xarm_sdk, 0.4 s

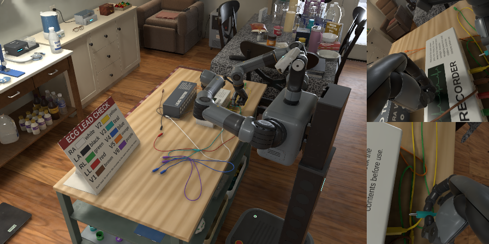R 448 -345 46, 6 46 -89, -36 -82 -45, 0, tips 15 34 108, 25 54 110, 6 45 63, -14 43 57. L 575 -230 123, -1 0 -100, -51 86 1, 0, tips 16 -42 122, 24 -52 125, 6 -51 125, -13 -52 121. Base. Camera -229 1270 1129, 45 -69 -57, -84 -55 0
right.set_servo_cartesian([448.5, -345.3, 45.9, -153.0, 6.8, -20.3])
right.set_gripper_position(0)
right.move_thumb(15.1, 34.1, 107.6)
right.move_index(24.5, 53.7, 109.6)
right.move_middle(5.6, 44.9, 63.1)
right.move_ring(-13.6, 43.1, 56.5)
left.set_servo_cartesian([575.4, -230.0, 122.8, 179.7, -0.3, -149.7])
left.set_gripper_position(0)
left.move_thumb(15.6, -41.6, 122.2)
left.move_index(23.9, -52.1, 125.1)
left.move_middle(5.6, -51.0, 124.8)
left.move_ring(-13.0, -51.6, 121.0)
base.move(0.0, 0.0, 0.0)

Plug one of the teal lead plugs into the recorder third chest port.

right.set_servo_cartesian([460.2, -343.9, 38.7, -153.0, 6.5, -20.3])
right.move_thumb(18.1, 42.3, 104.4)
right.move_index(23.5, 45.6, 104.5)
right.move_middle(5.6, 45.0, 63.0)
right.move_ring(-13.6, 43.0, 56.6)
left.set_servo_cartesian([577.3, -230.2, 113.9, 179.2, -0.9, -150.2])
left.move_thumb(16.4, -42.6, 121.2)
left.move_index(23.9, -50.7, 124.2)
left.move_middle(5.6, -50.4, 124.5)
left.move_ring(-12.6, -51.7, 121.0)
